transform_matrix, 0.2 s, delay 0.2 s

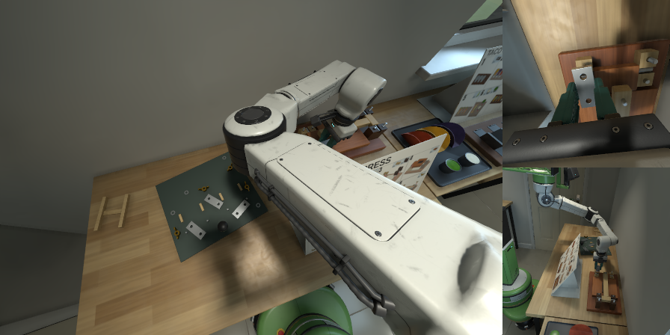R 764 -190 114, 0 0 -100, 100 7 0, 27. Base. Head -17 63. Camera 503 176 619, 43 -13 -89, -29 -96 0
matrix: -0.073 0.997 -0.002 0.764 0.997 0.073 0.001 -0.190 0.002 -0.002 -1.000 0.114; gripper: 0.027
base: 0.000 0.000 0.000
head: -0.299 1.100

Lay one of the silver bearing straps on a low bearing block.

matrix: -0.012 1.000 0.006 0.763 1.000 0.012 -0.001 -0.210 -0.001 0.006 -1.000 0.101; gripper: 0.017
head: -0.298 1.100
